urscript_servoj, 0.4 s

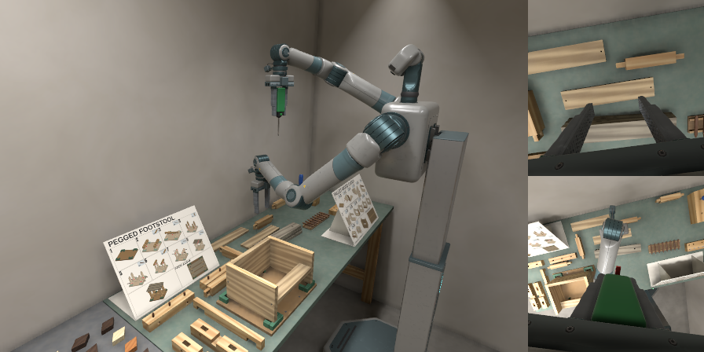R joints 119 -8 -88 61 116 -102 93, 574 152 675, 0 0 -100, -36 -93 0, 42. L joints 41 6 -28 74 24 -108 25, 680 135 162, -1 -1 -100, -1 -100 1, 80. Torso joints 930. Base. Camera -213 1335 823, 56 -77 -31, -80 -59 1
servoj([2.0803, -0.1340, -1.5296, 1.0602, 2.0249, -1.7803, 1.6221]) # right
rq_move(172) # right
servoj([0.7236, 0.1057, -0.4829, 1.2900, 0.4217, -1.8934, 0.4442]) # left
rq_move(96) # left
set_torso([0.930])
set_base([0.000, 0.000, 0.0000])

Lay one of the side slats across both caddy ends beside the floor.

servoj([2.0815, -0.1340, -1.5289, 1.0591, 2.0254, -1.7814, 1.6217]) # right
rq_move(192) # right
servoj([0.6918, 0.0707, -0.4107, 1.2859, 0.3364, -1.8979, 0.6958]) # left
set_base([0.000, 0.000, 0.0004])
